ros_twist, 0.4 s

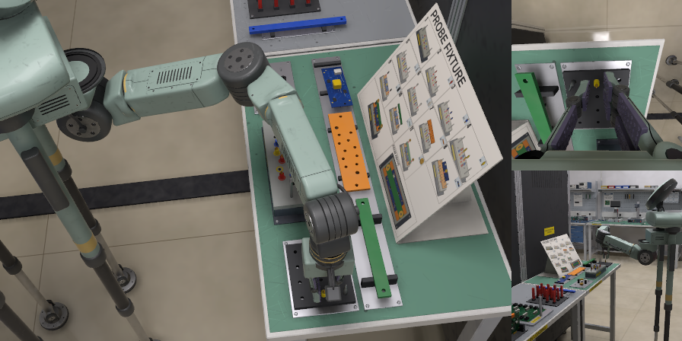R 485 -542 865, 0 0 -100, -91 41 0, 20. Camera 201 -952 1918, 23 55 -81, 89 -45 -6

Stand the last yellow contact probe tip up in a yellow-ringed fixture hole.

twist: {linear: {x: -0.001, y: -0.001, z: -0.028}, angular: {x: 0.00, y: 0.00, z: 0.00}}
gripper: {position: 0.020}
